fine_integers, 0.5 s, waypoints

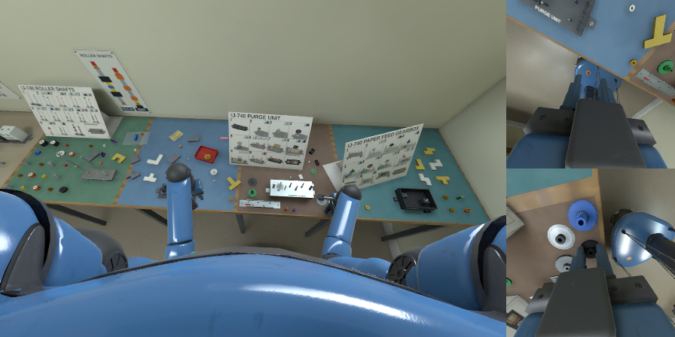R 388 -368 820, 0 0 -100, -100 1 0, 23. L 375 265 960, 0 0 -100, 30 -95 0, 33. Base. Camera 96 3 1726, 50 2 -87, 5 -100 0
38757,-36812,82047,-22126,22297,39,2259,37512,26490,95963,-31050,-4728,-36,3350,0,0,0

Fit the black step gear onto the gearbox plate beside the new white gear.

38787,-36818,83167,-22133,22308,41,42,37530,26476,95961,-31051,-4727,-32,3350,15,15,2
